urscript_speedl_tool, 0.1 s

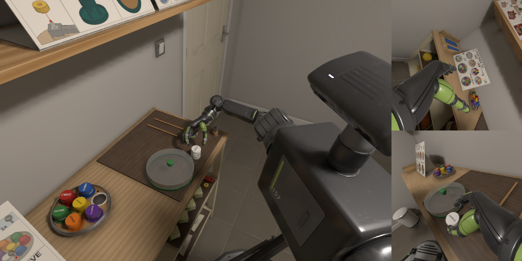R 32 714 758, 3 65 -76, -100 -1 -5, 54, tips 16 12 124, 24 82 126, 7 81 125, -10 41 66, -22 39 60. L 27 495 -60, -63 9 77, 72 -30 62, 96, tips 15 12 123, 21 -106 124, 4 -106 125, -13 -107 122, -28 -104 102. Base. Camera 795, 3 64 76, 100 -4 0

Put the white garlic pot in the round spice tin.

speedl(in_tool([-0.050, -0.002, 0.089, 0.00, 0.00, 0.00]), a=5) # right
rq_move(110) # right
set_thumb([0.000, 0.000, 0.000]) # right
set_index([0.000, 0.000, 0.000]) # right
set_middle([0.000, 0.000, 0.000]) # right
set_ring([0.000, 0.000, 0.000]) # right
set_little([0.000, 0.000, 0.000]) # right
speedl(in_tool([0.000, 0.000, 0.000, 0.00, 0.00, 0.00]), a=5) # left
rq_move(0) # left
set_thumb([0.000, 0.000, 0.000]) # left
set_index([0.000, 0.000, 0.000]) # left
set_middle([0.000, 0.000, 0.000]) # left
set_ring([0.000, 0.000, 0.000]) # left
set_little([0.000, 0.000, 0.000]) # left
set_base([0.000, 0.000, 0.00])
